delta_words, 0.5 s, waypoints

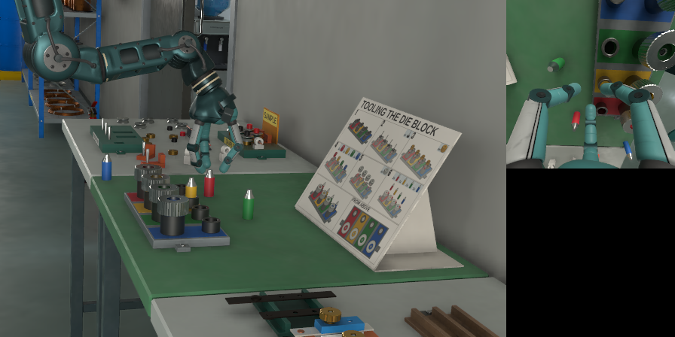R -64 386 1646, 0 100 0, -99 0 17, 36, tips 0 -27 153, 23 13 152, -23 13 153. Base. Camera 1296, 1 23 97, 100 -6 0

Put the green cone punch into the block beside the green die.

R right 74 down 28 near 4 cw 20t500500500i500500500m500500500 B500500500
